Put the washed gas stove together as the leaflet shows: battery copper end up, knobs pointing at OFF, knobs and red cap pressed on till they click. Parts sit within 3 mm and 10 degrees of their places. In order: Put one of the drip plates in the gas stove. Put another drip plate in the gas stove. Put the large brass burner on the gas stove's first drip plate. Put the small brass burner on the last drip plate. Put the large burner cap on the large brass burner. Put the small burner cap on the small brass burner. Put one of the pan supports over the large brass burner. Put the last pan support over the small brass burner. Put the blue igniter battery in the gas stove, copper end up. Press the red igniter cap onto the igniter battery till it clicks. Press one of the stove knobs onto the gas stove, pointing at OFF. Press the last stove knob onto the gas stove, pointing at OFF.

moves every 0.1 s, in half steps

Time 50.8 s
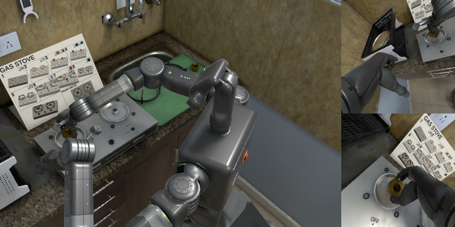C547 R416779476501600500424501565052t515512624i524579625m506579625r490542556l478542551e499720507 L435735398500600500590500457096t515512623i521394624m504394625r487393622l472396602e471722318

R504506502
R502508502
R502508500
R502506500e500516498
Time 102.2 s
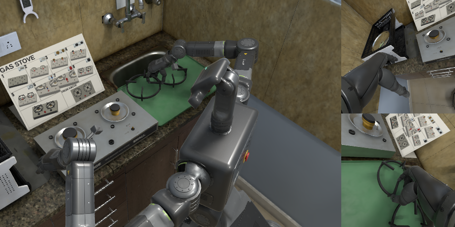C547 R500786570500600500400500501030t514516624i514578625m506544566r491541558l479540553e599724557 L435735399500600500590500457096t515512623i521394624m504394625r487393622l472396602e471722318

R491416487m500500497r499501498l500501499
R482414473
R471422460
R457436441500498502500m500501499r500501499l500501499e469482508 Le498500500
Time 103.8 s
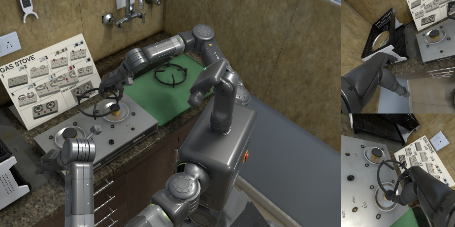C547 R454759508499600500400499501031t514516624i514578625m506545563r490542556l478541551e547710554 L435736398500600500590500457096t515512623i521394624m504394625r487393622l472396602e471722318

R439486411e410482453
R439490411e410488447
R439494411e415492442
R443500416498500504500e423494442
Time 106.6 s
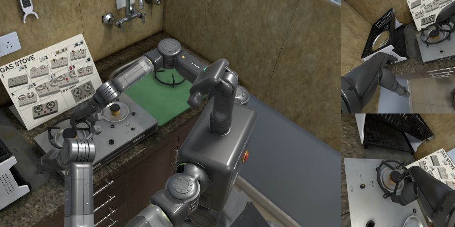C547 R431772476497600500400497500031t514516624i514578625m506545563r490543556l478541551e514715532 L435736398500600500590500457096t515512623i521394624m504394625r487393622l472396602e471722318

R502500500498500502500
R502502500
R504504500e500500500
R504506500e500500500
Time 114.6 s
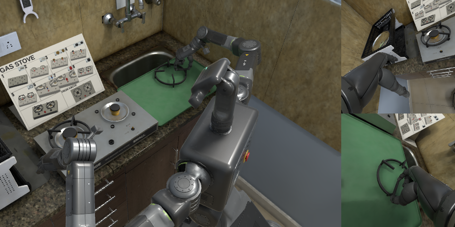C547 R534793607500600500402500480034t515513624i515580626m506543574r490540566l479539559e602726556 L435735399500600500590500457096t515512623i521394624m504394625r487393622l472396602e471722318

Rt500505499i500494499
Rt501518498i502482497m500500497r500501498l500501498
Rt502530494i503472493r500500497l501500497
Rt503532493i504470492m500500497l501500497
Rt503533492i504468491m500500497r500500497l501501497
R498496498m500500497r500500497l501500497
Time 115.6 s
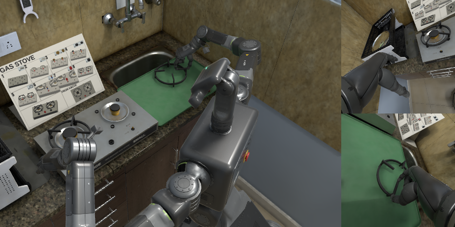C547 R534792607500600500402500480030t515515624i515577625m506544567r491540559l479540553e602725556 L435735399500600500590500457096t515512623i521394624m504394625r487393622l472396602e471722318

R489456483
R479444468498502502500
R470440452498504502500m500501498r499501499l500501499
R457442435500506502500
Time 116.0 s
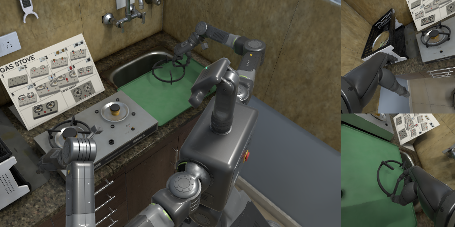C547 R530782601500600500402500482030t515515624i514577625m506544564r490541557l479541552e606724555 L435735399500600500590500457096t515512623i521394624m504394625r487393622l472396602e471722318

R448450422500506502500
R441458412498504502500m500501499r500502499
R439464409498506502500
R438470407498506502500
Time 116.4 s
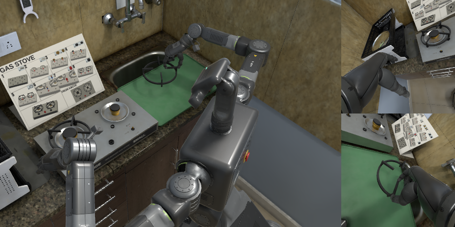C547 R518773584500600500401499486031t515515624i514577625m506545563r490543556l478541551e609723553 L435735398500600500590500457096t515512623i521394624m504394625r487393622l472396602e471722318

R436474407500506502500
R436474405500506504500
R438474405498506504500
R438472407498506502500
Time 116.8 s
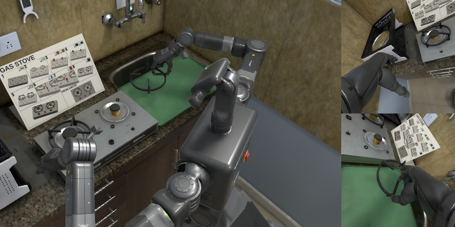C547 R504769564498600500401498490031t515515624i514577625m506545562r490543556l478541551e605723555 L435735398500600500590500457096t515512623i521394624m504394625r487393622l472396602e471722318

R436472407498506502500
R436472407498506504500e441492517
R438474407498506504500e433488515
R438476407500506502500e423486514
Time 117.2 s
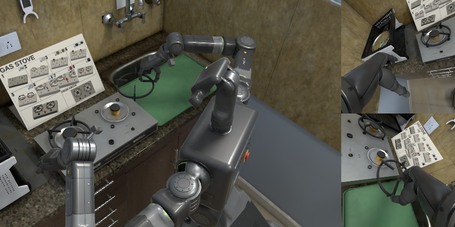C547 R492764547498600499400498494031t515515624i514577625m506545562r490543556l478541551e593722559 L435735398500600500590500457096t515512623i521394624m504394625r487393622l472396602e471721318

R440480406500506502500e417488511
R441484410e416486507
R445494416500504504500
R454508429500506502500
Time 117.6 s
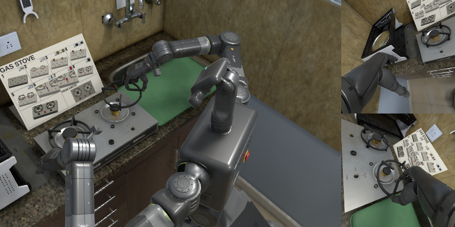C547 R478761525497600500400497498031t515515624i514577625m506545562r490543556l478541551e575719560 L435735398500600500590500457096t515512623i521394624m504394625r487393622l472396602e471722318

R464520445498506502500
R477528462
R488532477
R495528490
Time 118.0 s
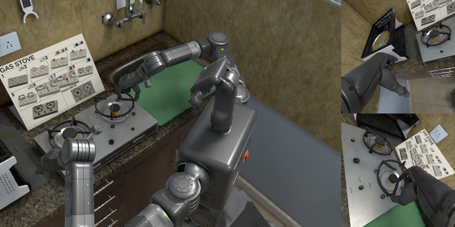C547 R472767516497600499400497500031t515515624i514577625m506545562r490543556l478541551e565721560 L435736398500600500590500457096t515512623i521394624m504394625r487393622l472396602e471722318

R500522498
R502512500
R502506500
R502502500
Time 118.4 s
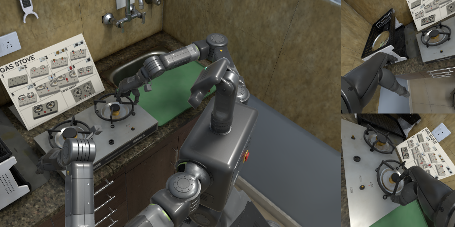C547 R472771516497600499400497500031t515515624i514577625m506545562r490543556l478541551e564723560 L435735398500600500590500457096t515512623i521394624m504394625r487393622l472396602e471722318

R502500500
hold
hold
hold
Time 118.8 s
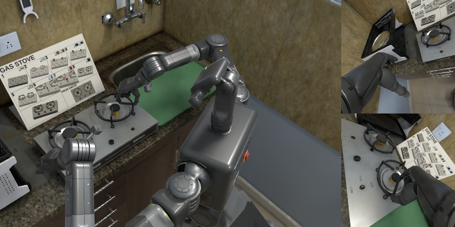C547 R472772516497600499400497500031t515515624i514577625m506545562r490543556l478541551e564723560 L435736398500600500590500457096t515512623i521394624m504394625r487393622l472396602e471722318

hold
R504498502
hold
hold
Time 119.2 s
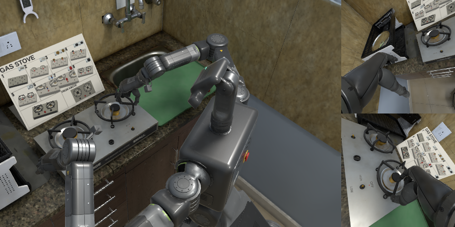C547 R472772516497600499400497500031t515515624i514577625m506545562r490543556l478541551e565723560 L435736398500600500590500457096t515512623i521394624m504394625r487393622l472396602e471722318

hold
hold
hold
R502498500
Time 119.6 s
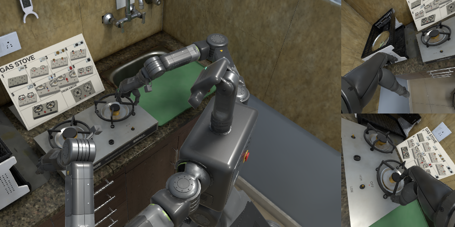C547 R472772516497600499400497500031t515515624i514577625m506545562r490543556l478541551e565723560 L435736398500600500590500457096t515512623i521394624m504394625r487393622l472396602e471722318

R502500500
R502504500
R502504500
R502506500
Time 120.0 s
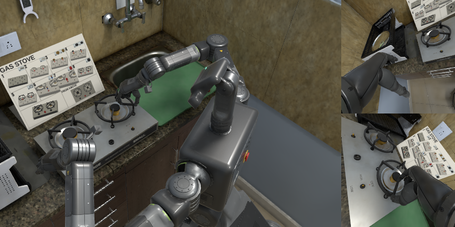C547 R472773516497600499400497500031t515515624i514577625m506545562r490543556l478541551e565724560 L435736398500600500590500457096t515512623i521394624m504394625r487393622l472396602e471722318

R502506500
R502506500
R502504500
R502504500
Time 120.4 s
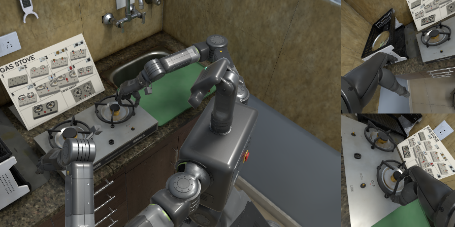C547 R472775516497600499400497500031t515515624i514577625m506545562r490543556l478541551e565725560 L435736398500600500590500457096t515512623i521394624m504394625r487393622l472396602e471722318

R502504500
R502504500
hold
R500498500
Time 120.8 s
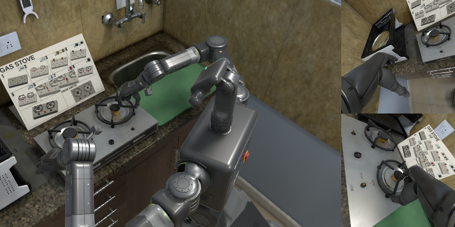C547 R472777516496600499400496500031t515515624i514578625m506545562r490543556l478541551e565725560 L435736398500600500590500457096t515512623i521394624m504394625r487393622l472396602e471722318

R500498500500502500500
R502498500
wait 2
Rt500517497i502483497
Rt499500500i500499500
Rt500499500i500501500
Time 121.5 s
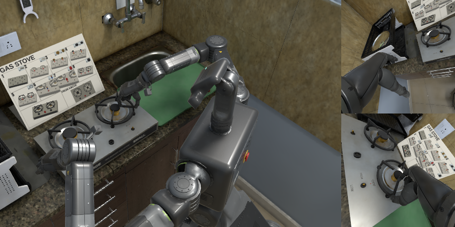C547 R472776516497600499400497501034t514513624i514579626m506545562r490543556l478541551e564725560 L435736398500600500590500457096t515512623i521394624m504394625r487393622l472396602e471722318

Rt500499500i500501500
R502496502t500498500i500501500
R502490502t500498500i500502500
R500476500500500498500t500493500i500507500m500499504r500498504l500500502
R500464500500500496500t501495500i501506500m500498507r500499503l500499503
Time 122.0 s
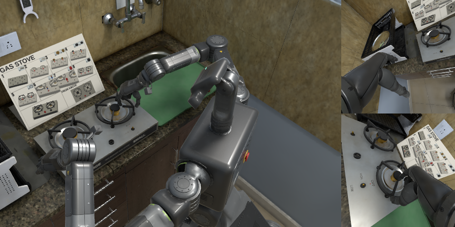C547 R472774516497600499400497501038t514510624i514583626m506545563r490543557l478541551e565724560 L435736398500600500590500457096t515512623i521394624m504394625r487393622l472396602e471722318

R500462500502498496500t501497500i501503500m500498507r500498507l501498504e492476499
R500468500502500496500t501500500m500499507l501499505
R500480500m500500505r500500504l500500503
Rt500501500i500499500r500500502l500500503
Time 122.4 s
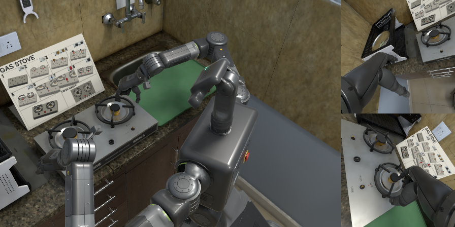C547 R472768516500600500400500501042t515508624i515586626m506543572r490541563l479540557e563721559 L435736398500600500590500457096t515512623i521394624m504394625r487393622l472396602e471722318

R502498500r500500502
Rm500500501
Rl500500501
Rt500498500i501503500m500500504
Rt500492501i503510501m499502521
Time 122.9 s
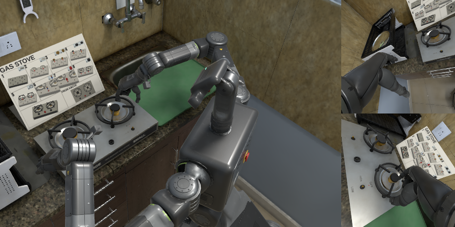C547 R472768516500600500400500501043t515507625i516587626m506543577r490541565l478539559e563721559 L435735398500600500590500457096t515512623i521394624m504394625r487393622l472396602e471722318

Rt500485500i506515500m498523542
Rt500483499i506514499m500555545r500499501
Rt500488498i506510498m501554528
Rm502537509
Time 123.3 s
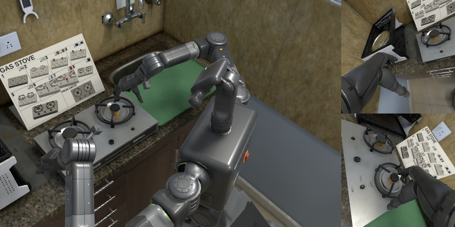C547 R472768516500600500400500501095t515489623i523604625m506595626r490540566l478539559e563721559 L435735398500600500590500457096t515512623i521394624m504394625r487393622l472396602e471722318

Rm501518500
hold
R504500504t500503501i500497501m500497499
R520502521500502500500t500509501i500492501m500489499
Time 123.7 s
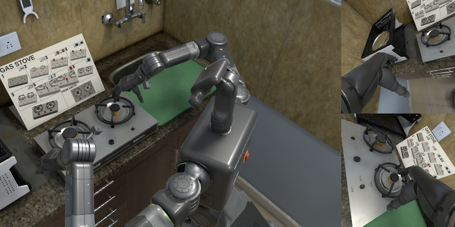C547 R473768517500600500400500501096t515490624i524604625m506602625r490540566l478539559e563721559 L435736398500600500590500457096t515512623i521394624m504394625r487393622l472396602e471722318

R541504539500506500500t500511501i500488501m500489500
R561504557500508500500t500512500i500489500m500488500
R574506572500510500500t500511500i500490500m500488501
R581508580500512500500t500512500i500490500m500488500
